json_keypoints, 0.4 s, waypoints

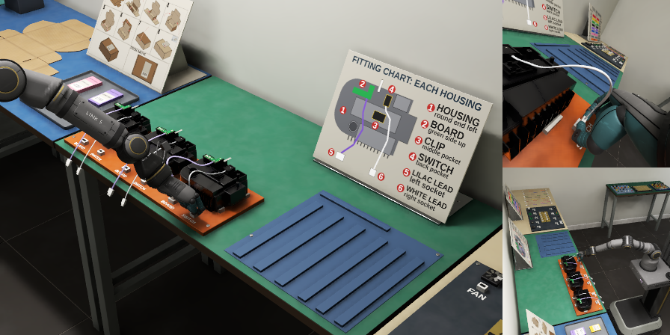R 578 -297 25, 31 1 -95, 13 -99 3, 1, tips 18 28 91, 16 46 92, 5 37 52. Base. Camera -292 -1432 1079, 57 61 -55, 73 -69 -1
{"arm": {"points": [540.5, -298.7, 139.1, 576.5, -286.9, 24.7, 579.3, -307.8, 25.4], "thumb": [17.6, 28.3, 90.8], "index": [15.7, 46.4, 91.8], "middle": [5.4, 37.5, 52.3]}, "base": [0.0, 0.0, 0.000]}

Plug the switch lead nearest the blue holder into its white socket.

{"arm": {"points": [542.7, -297.4, 131.4, 578.0, -285.8, 16.8, 580.5, -305.9, 17.4], "thumb": [16.7, 52.2, 73.8], "index": [20.5, 24.9, 74.3], "middle": [5.4, 37.6, 53.2]}, "base": [-0.4, 0.9, 0.000]}
